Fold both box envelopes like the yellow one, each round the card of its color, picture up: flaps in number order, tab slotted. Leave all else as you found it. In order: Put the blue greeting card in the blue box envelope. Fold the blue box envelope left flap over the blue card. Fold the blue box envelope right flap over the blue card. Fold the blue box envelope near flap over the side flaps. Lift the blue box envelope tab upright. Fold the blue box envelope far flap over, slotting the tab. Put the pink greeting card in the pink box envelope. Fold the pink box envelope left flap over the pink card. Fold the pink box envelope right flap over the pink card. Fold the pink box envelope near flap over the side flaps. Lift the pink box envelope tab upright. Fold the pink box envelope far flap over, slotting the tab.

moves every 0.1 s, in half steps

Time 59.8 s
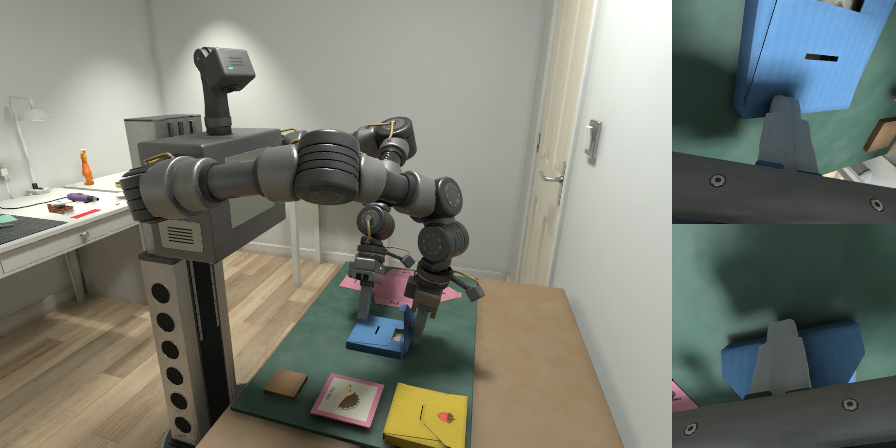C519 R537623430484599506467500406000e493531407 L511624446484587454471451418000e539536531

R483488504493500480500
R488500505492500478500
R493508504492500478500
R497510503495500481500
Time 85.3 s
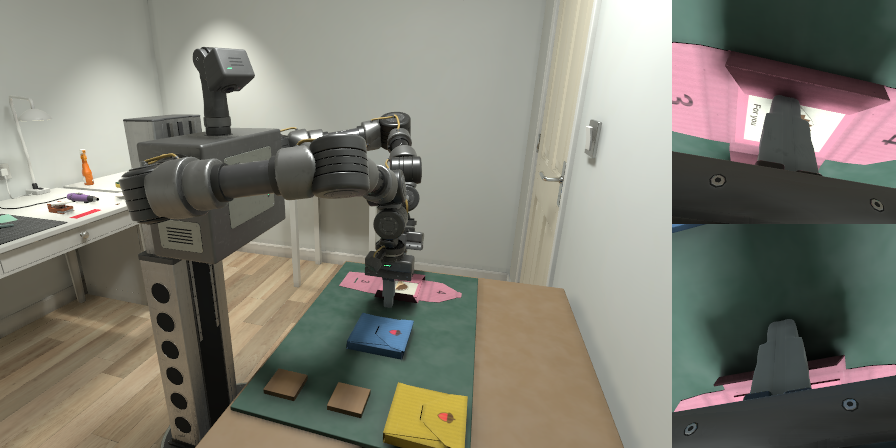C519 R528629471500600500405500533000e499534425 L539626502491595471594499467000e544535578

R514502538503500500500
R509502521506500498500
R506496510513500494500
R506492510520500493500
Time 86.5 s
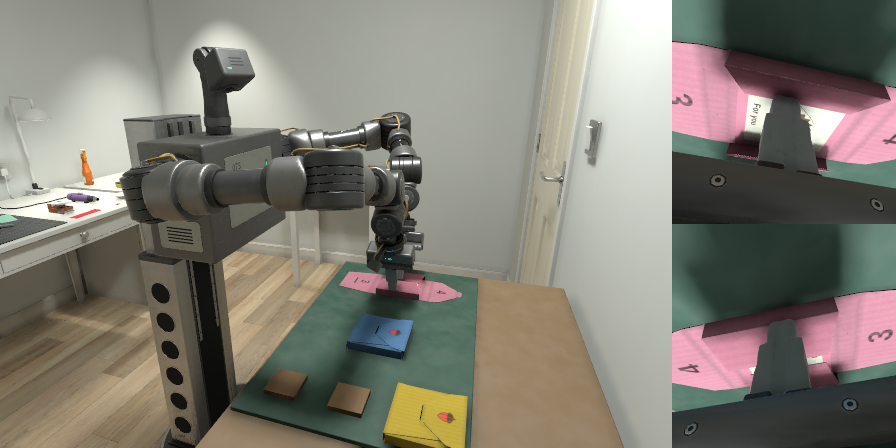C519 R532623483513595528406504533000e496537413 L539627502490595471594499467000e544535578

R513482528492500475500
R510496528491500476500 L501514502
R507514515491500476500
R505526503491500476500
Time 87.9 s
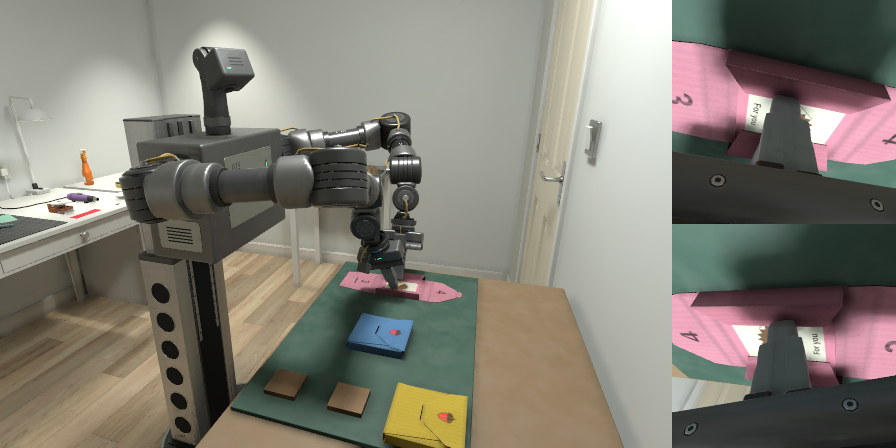C519 R534626489537591520410530532000e498539420 L539626502491595471595499467000e544535578

L508488501501502502500
L519486495500510500510
L532494489499526498508
L543500485499544498518
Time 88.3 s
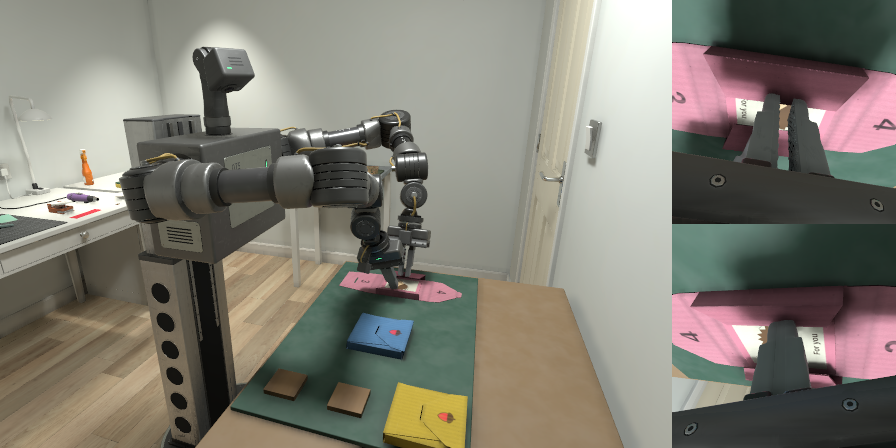C519 R534626489537591520410530531000e498539420 L544624500487595473589499454006e544533577

L544502481499560498500e502486449
L540502480497568497524e499478433
L532500479496574498500e497480427
L523500478494578499512
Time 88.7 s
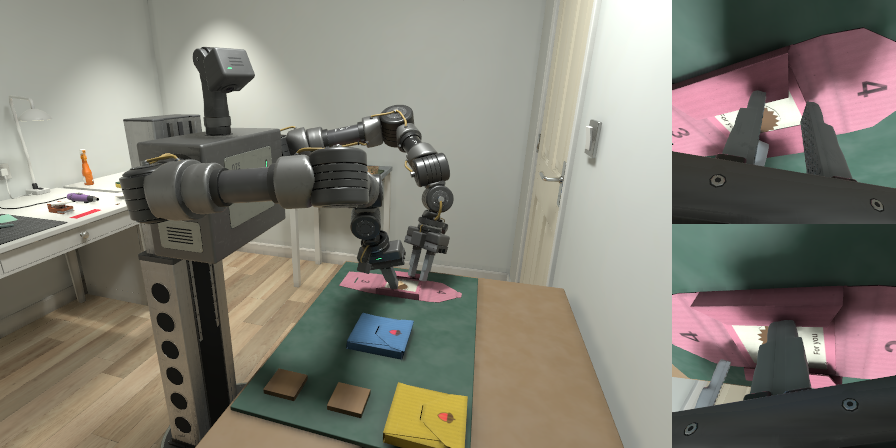C519 R534626489537591520410530531000e498539420 L551624496475595481554497416037e544530563

L515500480493578501500
L506500482491576502511
L500498484493572504500e488498429
L494498490494570505509e488508432
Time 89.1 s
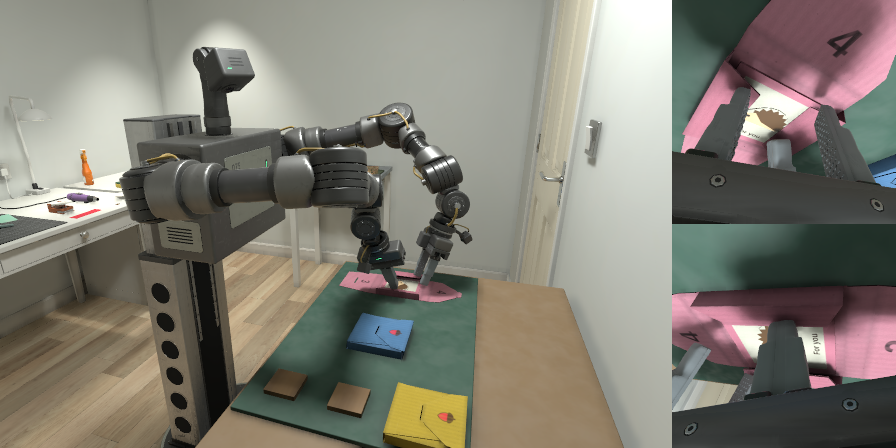C519 R534626489537591520410530531000e498539420 L552623492465594493500492400060e542528547

L488500492496566508500e485510432
L486504496501558507500e482514429
L492510496510534502500e481516433
L497516497516512497500e481514443
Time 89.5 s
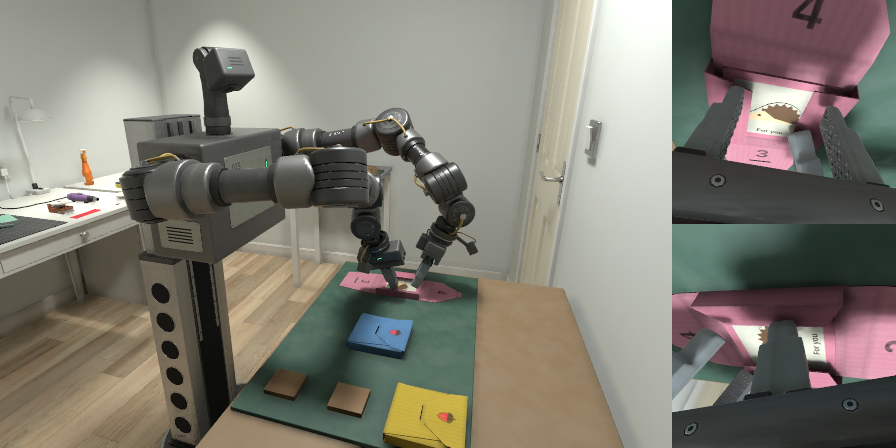C519 R534626489537591520410530531000e498539420 L549624491462592509467496406063e538531532

L500514500513502497500e487508466
R503512500 L501510502e497506490
R503502500 L504510502
R494488502498496501500 L504510502
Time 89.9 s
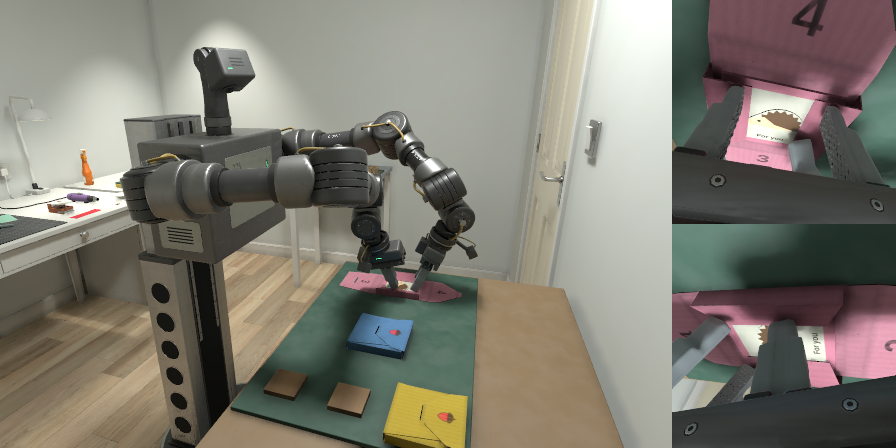C519 R534625489537591520410530531000e498538420 L549626491463592513467500406063e536533527

R455478512493472504500 L503510500
R414476522484446506500 L503512500
R410484526480432507500
R424492524478428508500
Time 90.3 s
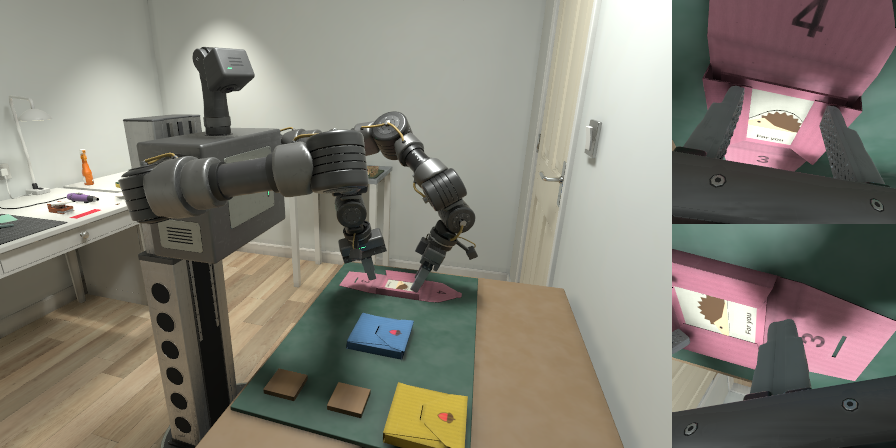C519 R518621494525595521405528489000e498532422 L549626491463592513467499406063e536533527

R435498523478426508500e501466538
R443502522478424508500
R445506522476424509500
R448510522476426509500 L503512500
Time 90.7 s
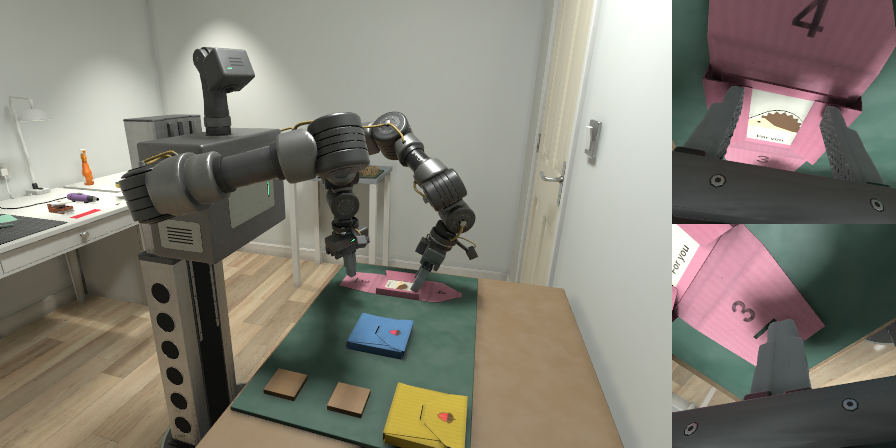C519 R505622499509599514425516435000e499526433 L549626491463592513467500406063e536533527

R450516524478426508500
R452522524480430507500
R467526517484444506500
R484526508488462505500
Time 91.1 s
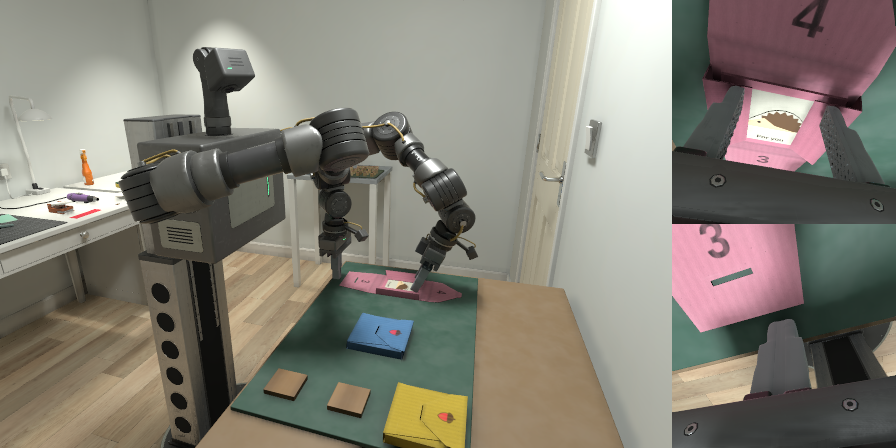C519 R496626503501600502463502407000e499526448 L549626491463592512467499406063e536533527

R494518502494482502500
hold
hold
hold
hold
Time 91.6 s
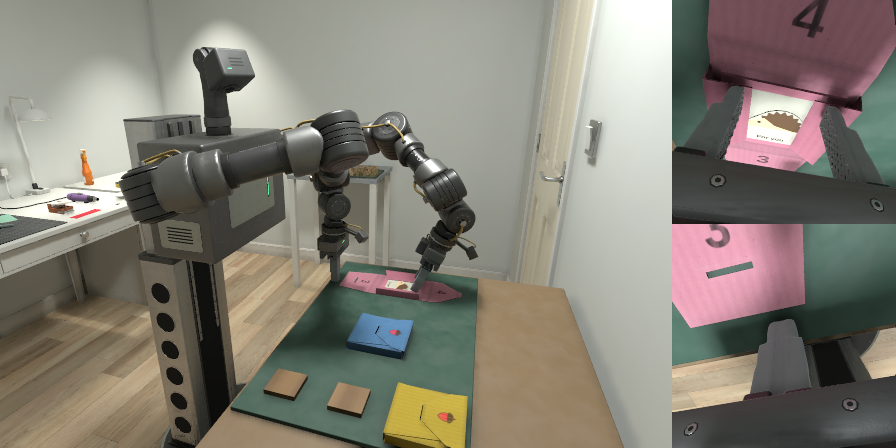C519 R495628503500600500467500405000e499527451 L549626491463592513467500406063e536533527

R507508499
R512514498e501504502
R516512497
R517504496
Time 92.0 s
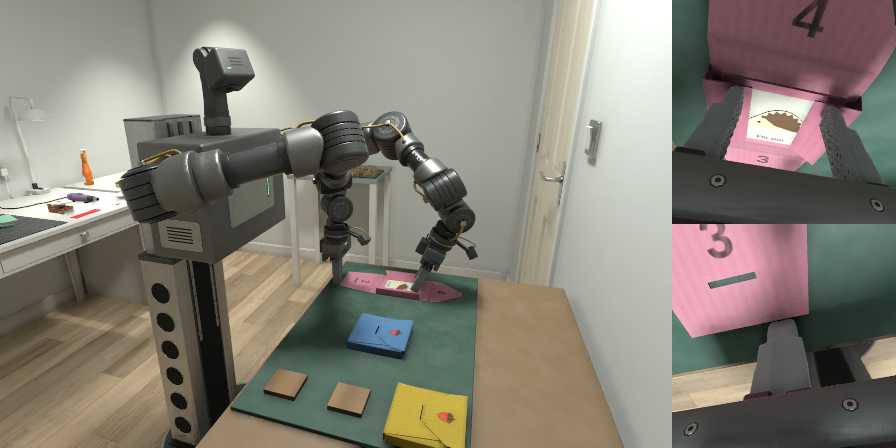C519 R497629503500600500467500406000e499527451 L549626491463592513467499406063e536533527

R515498496
R509494498
R503496500
R497500503
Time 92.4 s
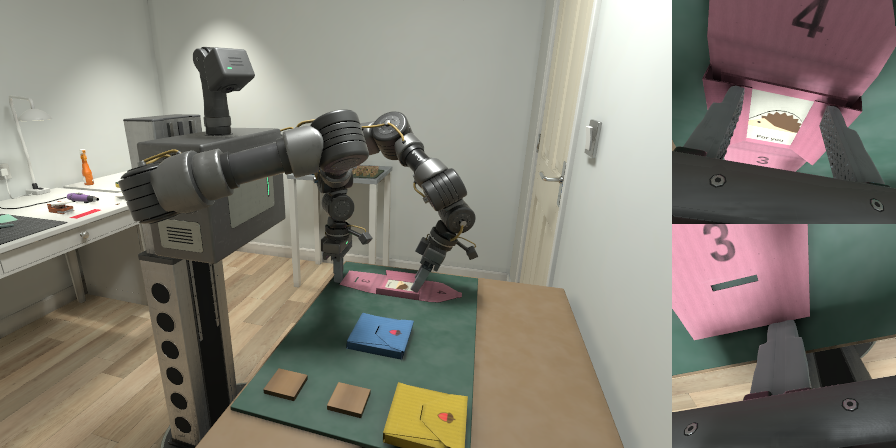C519 R497629503500600500467500406000e499527450 L549626491463592513467500406063e536533527

R496504501
R502508499
R509508498
R510502497
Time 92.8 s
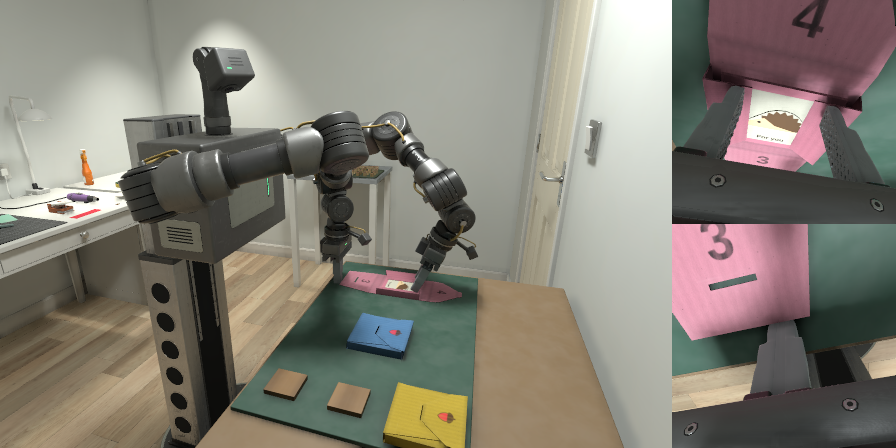C519 R497629503500600500467500406000e499527451 L549626491463592513467500406063e536533527

R510502497
hold
R509498498
R509494498
R509492498
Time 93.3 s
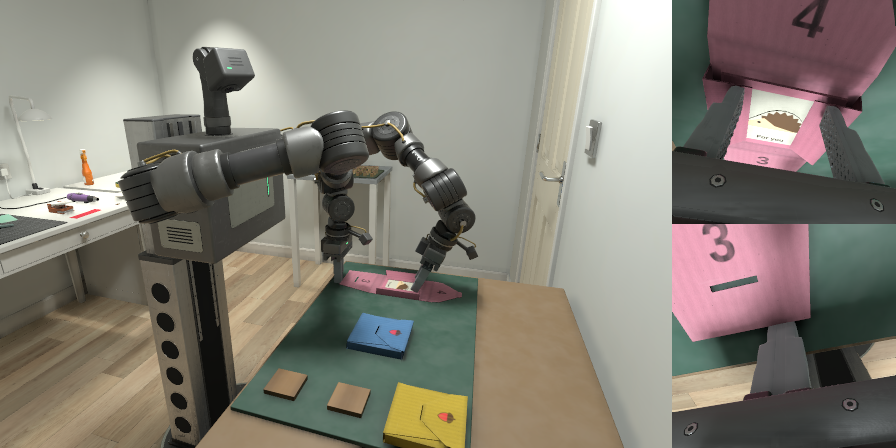C519 R497629503499600500467500405000e499527450 L549626491463592513467500406063e536533527

R510492497
R510486497
R512480495
R515474496498500494500
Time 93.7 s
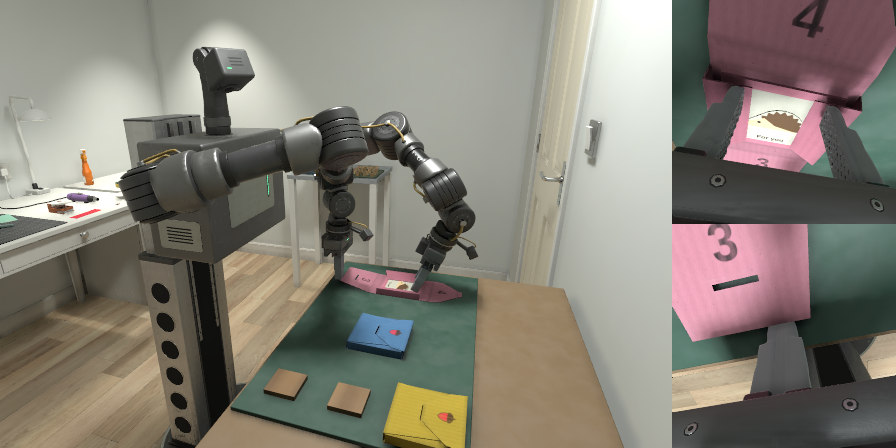C519 R498625503499600500467500405000e499525449 L549626491463592513467500406063e536533527

R518472493497500487500
R525470492498502478500
R532466489501502473500
R544462484503502469500
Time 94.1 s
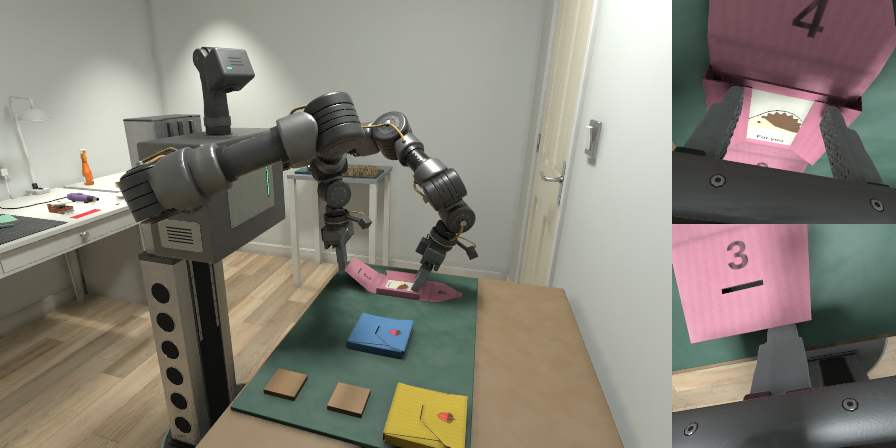C519 R502618501513599499467504406000e496518450 L549626491463592512467499406063e536533527

R554458481504502471500e485458482
R563464479508502475500e489470468
R565480477512502480500e497490453
R547520484514500486500
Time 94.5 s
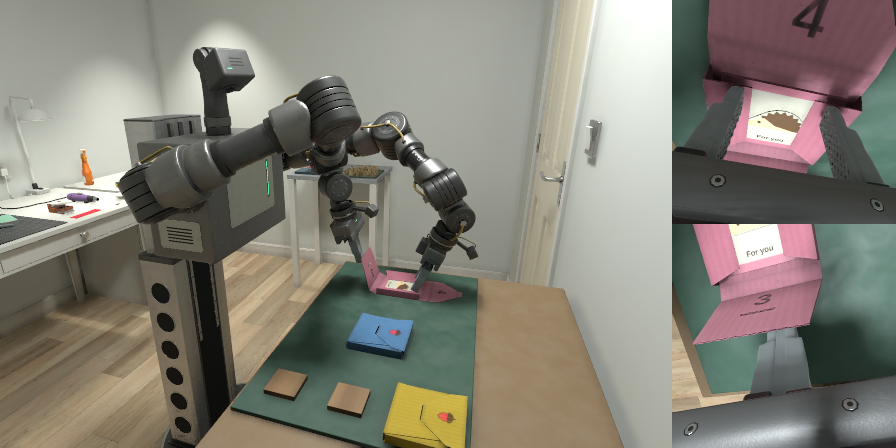C519 R514611497532595505467516407000e494512443 L549626491463592512467499406063e536533527

R525556492515500493500
R510566497516500494500
R509556498516500494500
R512526495518498500500
